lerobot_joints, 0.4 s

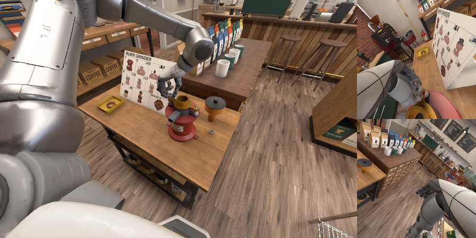R joints 16 106 31 108 -75 94 -150, 406 -389 444, 0 0 -100, 100 0 0, 104, tips 9 -10 133, 25 112 135, 7 113 135, -11 113 131. L joints 114 57 -114 96 -77 101 -27, 551 268 211, -1 -1 -100, 26 -97 1, 16, tips 16 -35 134, 26 -67 135, 6 -67 135, -11 -47 60. Torso joints 645. Base. Head 25 45. Camera 128 33 546, 64 30 -71, 42 -91 0
{"right_j1.pos": 16.1, "right_j2.pos": 106.4, "right_j3.pos": 30.7, "right_j4.pos": 108.5, "right_j5.pos": -74.9, "right_j6.pos": 93.8, "right_j7.pos": -149.8, "right_grip.pos": 100, "right_thumb_x.pos": 8.8, "right_thumb_y.pos": -10.0, "right_thumb_z.pos": 133.1, "right_index_x.pos": 24.9, "right_index_y.pos": 112.2, "right_index_z.pos": 134.9, "right_middle_x.pos": 6.5, "right_middle_y.pos": 112.7, "right_middle_z.pos": 135.3, "right_ring_x.pos": -11.4, "right_ring_y.pos": 113.1, "right_ring_z.pos": 131.3, "left_j1.pos": 114.5, "left_j2.pos": 57.4, "left_j3.pos": -113.6, "left_j4.pos": 95.5, "left_j5.pos": -76.6, "left_j6.pos": 101.4, "left_j7.pos": -26.5, "left_grip.pos": 15, "left_thumb_x.pos": 16.0, "left_thumb_y.pos": -34.9, "left_thumb_z.pos": 133.8, "left_index_x.pos": 26.4, "left_index_y.pos": -67.2, "left_index_z.pos": 135.2, "left_middle_x.pos": 6.4, "left_middle_y.pos": -67.2, "left_middle_z.pos": 134.7, "left_ring_x.pos": -10.9, "left_ring_y.pos": -46.8, "left_ring_z.pos": 60.2, "t1.pos": 645.4, "forward.pos": 0.0, "left.pos": 0.0, "turn_left.pos": 0.0, "pan.pos": 24.8, "tilt.pos": 45.3}

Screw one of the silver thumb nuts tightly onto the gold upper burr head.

{"right_j1.pos": 16.0, "right_j2.pos": 106.5, "right_j3.pos": 30.6, "right_j4.pos": 108.4, "right_j5.pos": -74.9, "right_j6.pos": 93.6, "right_j7.pos": -149.8, "right_grip.pos": 100, "right_thumb_x.pos": 8.8, "right_thumb_y.pos": -9.9, "right_thumb_z.pos": 133.1, "right_index_x.pos": 24.9, "right_index_y.pos": 112.2, "right_index_z.pos": 134.9, "right_middle_x.pos": 6.5, "right_middle_y.pos": 112.7, "right_middle_z.pos": 135.4, "right_ring_x.pos": -11.4, "right_ring_y.pos": 113.0, "right_ring_z.pos": 131.4, "left_j1.pos": 115.7, "left_j2.pos": 59.4, "left_j3.pos": -112.3, "left_j4.pos": 101.5, "left_j5.pos": -84.3, "left_j6.pos": 98.0, "left_j7.pos": -36.2, "left_grip.pos": 1, "left_thumb_x.pos": 19.1, "left_thumb_y.pos": -67.7, "left_thumb_z.pos": 119.0, "left_index_x.pos": 22.9, "left_index_y.pos": -50.1, "left_index_z.pos": 129.0, "left_middle_x.pos": 6.2, "left_middle_y.pos": -52.8, "left_middle_z.pos": 128.4, "left_ring_x.pos": -11.6, "left_ring_y.pos": -46.2, "left_ring_z.pos": 60.0, "t1.pos": 645.4, "forward.pos": 0.1, "left.pos": 0.0, "turn_left.pos": 0.0, "pan.pos": 24.8, "tilt.pos": 45.3}
